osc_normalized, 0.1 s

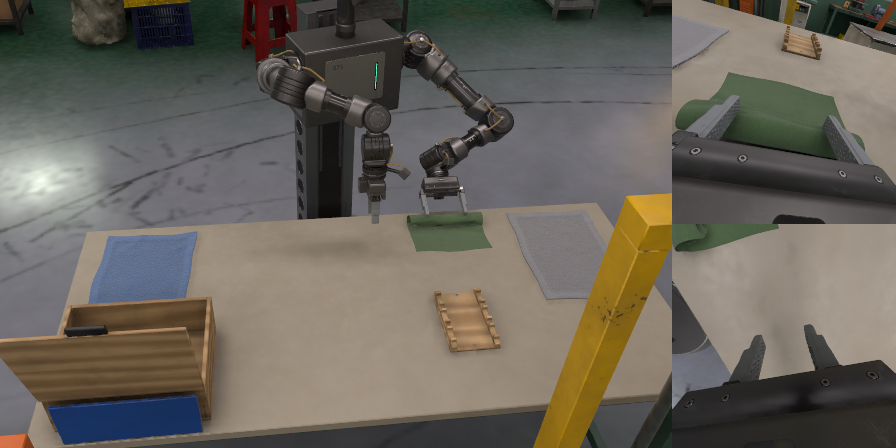R 606 -159 117, 17 -6 -98, 94 -30 17, 51. L 601 98 44, 90 -29 -31, -31 -95 0, 109. Base. Camera 1887 -866 1259, -71 32 -63, 41 91 1

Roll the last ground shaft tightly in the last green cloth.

[0.000, 0.000, 0.000, 0.000, 0.000, 0.000, 0.07, 0.000, 0.000, 0.000, 0.000, 0.000, 0.000, -0.98, 0.000, 0.000, 0.000]
